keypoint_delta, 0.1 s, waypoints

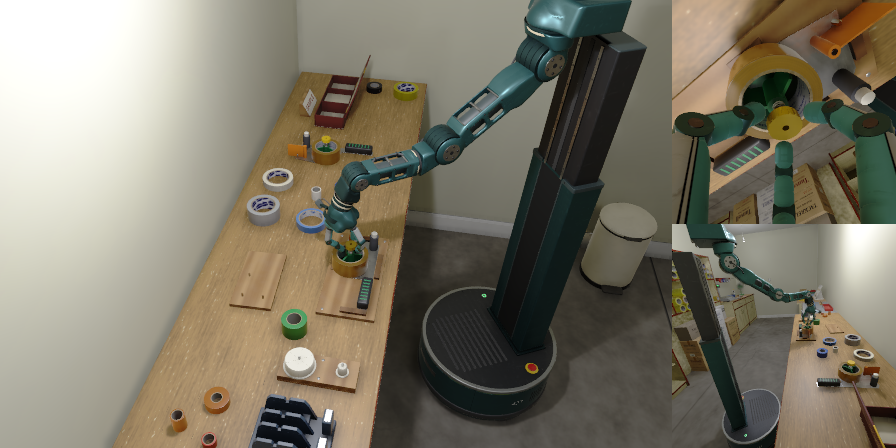R 53 1185 1269, 25 97 6, 94 -26 24, 41, tips 0 -28 153, 25 15 152, -25 14 152. Base. Camera 1290, 1 66 75, 100 -1 0

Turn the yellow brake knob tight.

R501499500511498504488504497t500504500i491495500m504498500 B500500500
